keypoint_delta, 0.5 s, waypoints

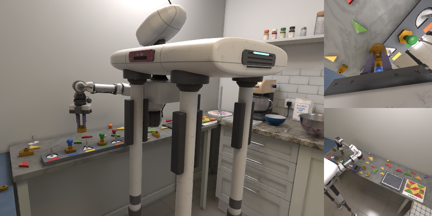R -458 322 1098, 0 100 0, 100 0 0, 20. Base. Camera 1320, 0 19 98, 100 -2 0

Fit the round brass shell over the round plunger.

R419499355519499500480499501 B500500500
